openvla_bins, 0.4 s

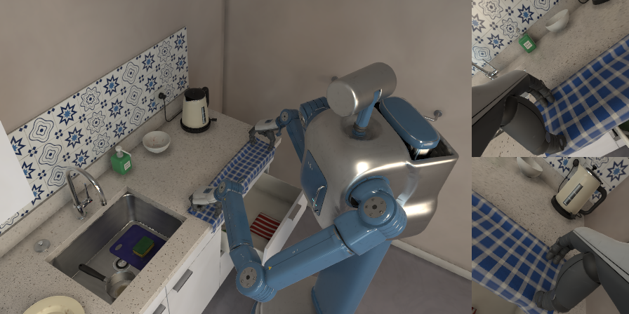R 145 -70 2251, -7 71 70, -86 -39 32, 77, tips 21 17 176, 34 115 178, 9 115 178, -14 57 94, -30 55 85. L -136 249 1892, -7 71 70, 86 40 -32, 79, tips 21 -15 177, 34 -115 178, 9 -116 178, -14 -57 94, -30 -55 85. Camera 2432, 5 -73 -68

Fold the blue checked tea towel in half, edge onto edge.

128 128 128 128 128 128 147 128 128 128 128 128 128 128 128 128 128 128 128 128 128 128 128 128 128 128 128 128 79 129 108 126 127 138 127 128 138 126 128 128 125 129 127 124
